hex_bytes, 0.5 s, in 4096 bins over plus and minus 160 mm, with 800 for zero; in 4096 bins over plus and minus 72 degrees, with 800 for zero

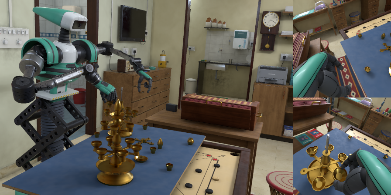R -185 347 1569, 6 93 36, 99 0 -16, 21, tips 17 22 124, 14 71 126, 6 45 62, -10 43 56, -22 42 51. L 0 328 1885, -13 93 -34, -93 0 37, 28, tips 15 -17 124, 15 -77 125, 6 -43 74, -10 -40 66, -21 -39 59. Base. Camera 581, 1 20 98, 100 -6 0

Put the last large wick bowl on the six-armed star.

B346CDAC179C80A909F0F8008008008117FD7FD800800800800800800800800800800800800800800800B39800800800800800800800800800800800800800800800800800800
